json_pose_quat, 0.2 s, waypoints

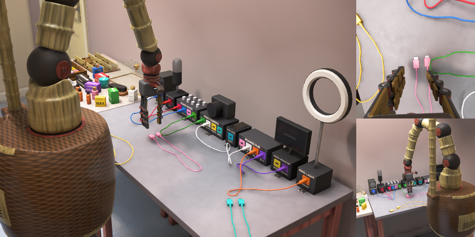R 500 148 887, 0 1 -100, 99 -14 0, 50. Base. Camera -467 -1245 1697, 56 71 -43, 78 -62 0
{"arm": {"position": [0.500, 0.148, 0.887], "rotation": [0.003, -0.755, -0.655, 0.000], "gripper": 0.050}, "base": [0.000, 0.000, 0.000]}

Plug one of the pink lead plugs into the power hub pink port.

{"arm": {"position": [0.499, 0.148, 0.850], "rotation": [0.003, -0.758, -0.652, 0.000], "gripper": 0.027}}
